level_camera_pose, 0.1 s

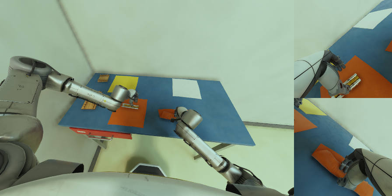R 216 638 341, 1 100 1, 10 -1 99, 23, tips 15 31 134, 25 70 135, 7 70 135, -11 71 131. L -98 593 456, 0 100 -1, -28 -1 -96, 52, tips 13 -17 134, 25 -85 136, 7 -85 136, -12 -86 132. Base. Head 6 50. Camera 797, 0 77 64, 100 0 0
R554660335501600501510499599023t500500500i500500500m500500500r500500500 L475648364500600499472499404052t500500500i500500500m500500500r500500500 B500500500 E500500

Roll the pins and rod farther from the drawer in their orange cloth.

R553660332501600500509500600023i499500500m500499500 L473649364500600499477499403053r500499500
